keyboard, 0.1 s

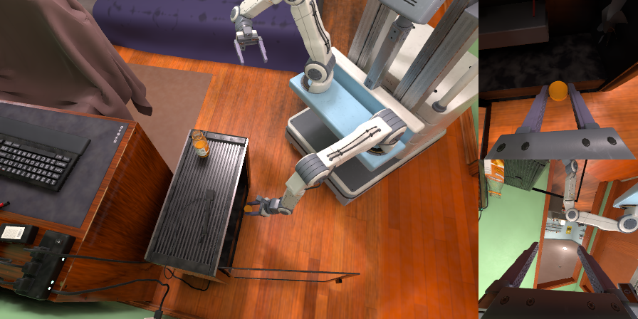R 5 794 822, 21 7 -98, 97 10 22, 80. L -40 1342 400, -68 71 17, 24 0 97, 40. Camera 1568, -6 89 45, 100 6 0

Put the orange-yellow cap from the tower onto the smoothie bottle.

L> d2 r2 x40
